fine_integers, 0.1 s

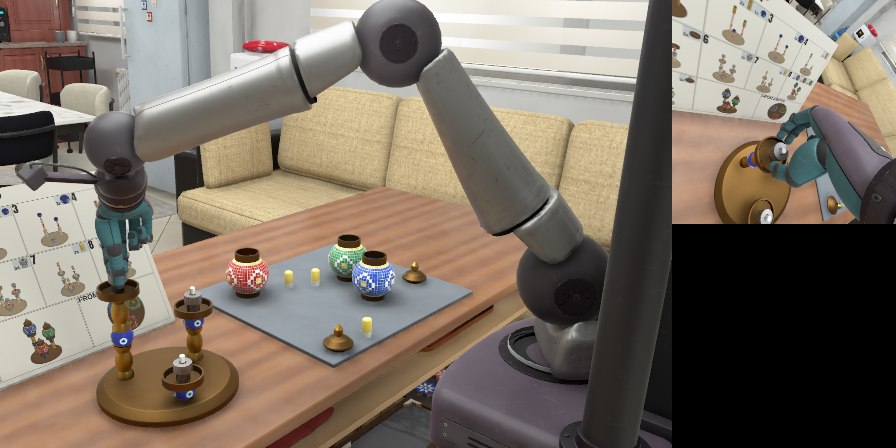R 598 285 188, -2 -1 -100, 86 -50 -2, 34, tips 15 22 124, 24 71 125, 6 71 125, -10 41 63, -22 40 57. Base. Camera -220 772 566, 61 -73 -31, -76 -65 2
59790,28481,18776,-27211,-15623,379,3415,1499,2191,12410,2386,7092,12495,627,7121,12523,-979,4070,6348,-2188,3977,5696,0,0,0

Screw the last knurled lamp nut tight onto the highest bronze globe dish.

59687,28597,18877,-21358,-23107,253,3417,1484,2152,12411,2386,7116,12489,628,7107,12524,-978,4057,6473,-2158,3991,5782,-15,18,1
